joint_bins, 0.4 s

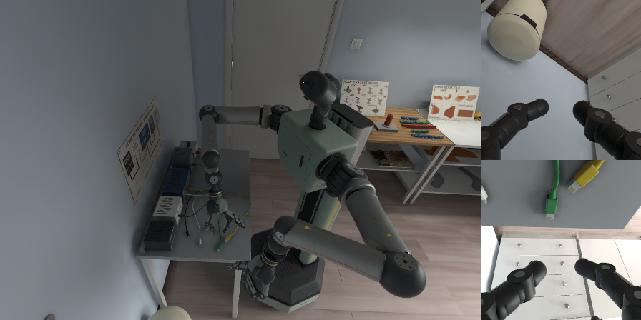R joints 91 28 -102 109 -47 -1 2, 488 61 116, 7 52 -85, -98 21 5, 26, tips 0 -23 145, 23 103 129, 0 21 147, -23 103 129. L joints 110 71 -116 133 -73 -25 75, 474 344 138, 42 11 -90, -26 97 -1, 22, tips 0 20 145, 23 -102 129, 0 -19 146, -23 -102 129. Torso joints 674. Base. Camera 683 653 1016, -33 -71 -63, -92 38 5

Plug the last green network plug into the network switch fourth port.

138 119 118 124 122 123 128 52 128 128 128 128 128 128 128 128 128 128 128 128 127 128 127 128 129 127 128 45 128 128 128 128 128 128 128 128 128 128 128 128 130 128 128 128
